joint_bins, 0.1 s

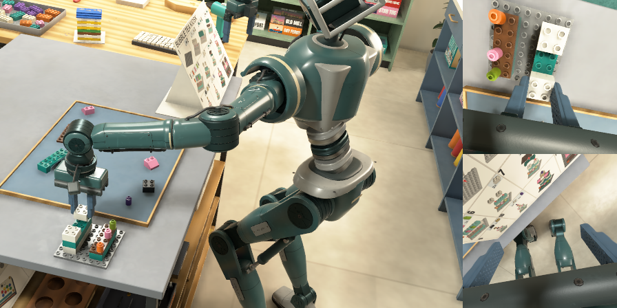R joints 115 26 -91 98 -66 97 -106, 411 -67 249, 0 0 -100, 0 -100 0, 110. L joints 68 112 -83 71 -78 81 -101, 166 736 77, -1 0 -100, 86 52 -1, 30. Torso joints 316. Base. Camera -687 1328 979, 49 -66 -57, -74 -66 13

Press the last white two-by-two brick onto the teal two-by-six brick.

128 128 128 128 128 128 128 255 128 128 127 128 128 128 126 44 128 128 128 128
